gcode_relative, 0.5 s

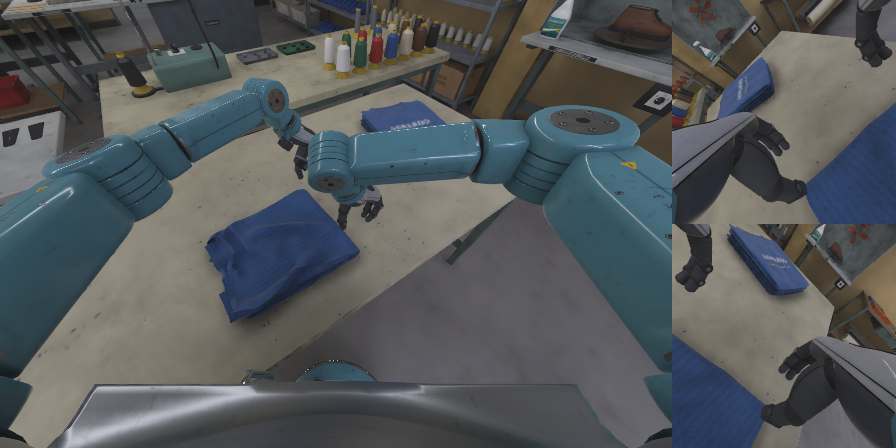R 464 -45 111, -8 13 -99, 55 -82 -15, 52, tips 15 14 125, 21 81 126, 4 80 125. L 631 68 111, -9 13 -99, -55 82 16, 51, tips 15 -14 125, 21 -79 125, 4 -80 125. Base. Head 0 54. Camera 149 0 532, 58 0 -81, 0 -100 0

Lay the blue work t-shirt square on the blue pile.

T1 G91 G1 X-5.7 Y6.3 Z-25.9 A3.2 B2.2 C-0.4 S45.1
T1 M100 (thumb) 0.2 1.0 -0.4
T1 M100 (index) -0.1 -0.5 -0.5
T1 M100 (middle) 0.1 -1.4 0.5
T2 G91 G1 X-6.9 Y9.2 Z-27.1 A2.5 B2.0 C-0.2 S42.0
T2 M100 (thumb) -0.3 -1.4 0.2
T2 M100 (index) -0.1 -0.1 0.5
T2 M100 (middle) 0.1 1.2 0.5
